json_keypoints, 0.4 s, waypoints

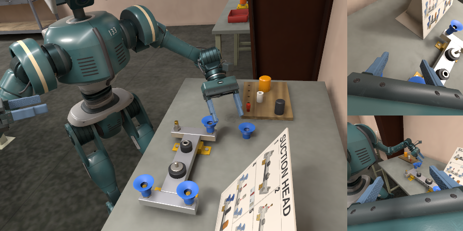R 303 -274 1187, 11 98 -18, 98 -7 20, 110. L 522 188 992, 65 -35 -68, -47 -88 0, 76. Base. Camera 984 -350 1500, -67 48 -57, 64 75 -13
{"right": {"points": [290.1, -391.7, 1208.1, 239.7, -269.6, 1174.0, 366.8, -279.2, 1199.6]}, "left": {"points": [444.5, 229.7, 1073.8, 499.3, 145.9, 992.1, 544.7, 230.2, 992.3]}, "base": [0.0, 0.0, 0.000]}

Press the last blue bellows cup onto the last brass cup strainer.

{"right": {"points": [290.2, -391.7, 1208.1, 239.8, -269.6, 1173.9, 366.9, -279.2, 1199.5]}, "left": {"points": [444.3, 315.2, 1023.4, 506.0, 238.8, 939.5, 542.5, 327.3, 940.3]}, "base": [0.0, -0.2, 0.000]}
